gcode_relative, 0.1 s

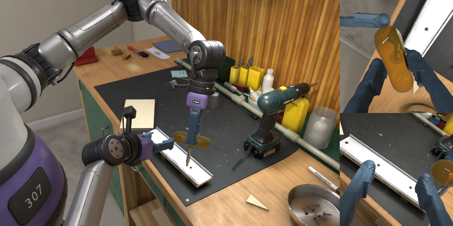R 376 248 1006, 29 85 -44, 96 -28 10, 56. L 469 255 1036, -6 -26 -96, 0 97 -26, 29. Camera 571 -353 1513, -22 81 -55, 97 26 0

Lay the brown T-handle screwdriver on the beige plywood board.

T1 G91 G1 X5.3 Y-20.1 Z10.7 A-2.9 B-2.7 C-1.3 S56.2
T2 G91 G1 X3.6 Y-9.5 Z-0.3 A-2.8 B1.7 C3.9 S0.5
